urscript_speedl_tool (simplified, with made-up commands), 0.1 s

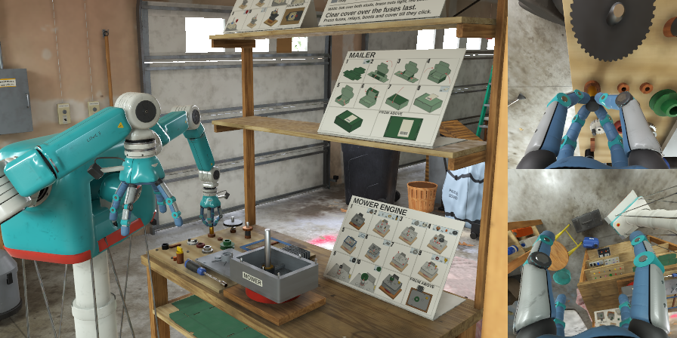R -220 307 981, 1 100 0, 32 -1 95, 126, tips 0 -73 123, 72 0 123, 0 72 123, -72 0 123. L -193 682 2084, 0 100 -1, 100 0 -8, 14, tips 0 14 122, 14 0 122, 0 -13 123, -13 0 123. Base. Camera 751, 0 21 98, 100 2 0

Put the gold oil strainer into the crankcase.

right: speedl(in_tool([0.000, 0.000, 0.000, 0.00, 0.00, 0.00]), a=5)
right: rq_move(0)
right: set_thumb([0.000, 0.000, 0.000])
right: set_index([0.000, 0.000, 0.000])
right: set_middle([0.000, 0.000, 0.000])
right: set_ring([0.000, 0.000, 0.000])
left: speedl(in_tool([-0.029, 0.018, -0.138, 0.00, 0.00, 0.00]), a=5)
left: rq_move(255)
left: set_thumb([0.000, 0.000, 0.000])
left: set_index([0.000, 0.000, 0.000])
left: set_middle([0.000, 0.000, 0.000])
left: set_ring([0.000, 0.000, 0.000])
set_base([0.000, 0.000, 0.00])
